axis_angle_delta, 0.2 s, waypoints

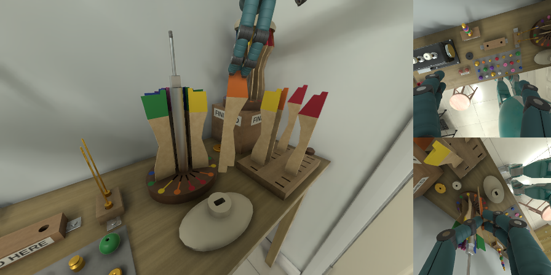R 438 -174 1055, -1 21 -98, -95 30 7, 0, tips 0 -7 145, 12 8 146, -12 8 146. L 340 322 1127, 1 0 -100, 0 -100 0, 126, tips 0 75 145, 12 -74 147, -12 -74 147. Base. Head -19 27. Camera 194 -30 1054, 84 -29 -45, -32 -95 0

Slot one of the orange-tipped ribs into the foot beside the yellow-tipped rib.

right position: 2.9 3.7 -0.5; rotation: 0.04 -0.01 -1.00 9.7; thumb: 0.0 2.0 -1.1; index: 0.0 -1.5 -0.8; middle: 0.0 -1.5 -0.7
left position: 0.0 0.0 0.0
base: 0.0 0.0 0.0
head: 0.1 -0.1
